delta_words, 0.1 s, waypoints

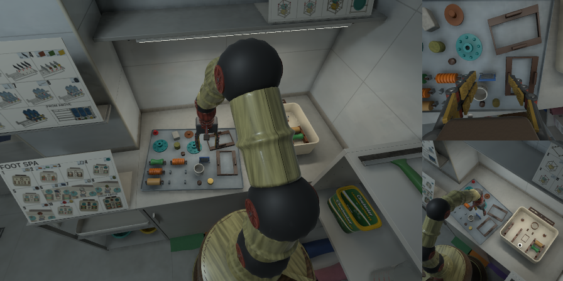R -17 791 555, 1 100 0, 100 0 5, 72. Base. Camera 1738, 0 81 59, 100 0 0

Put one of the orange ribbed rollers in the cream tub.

R left 79 down 5 near 17 tipleft 1 B500500500
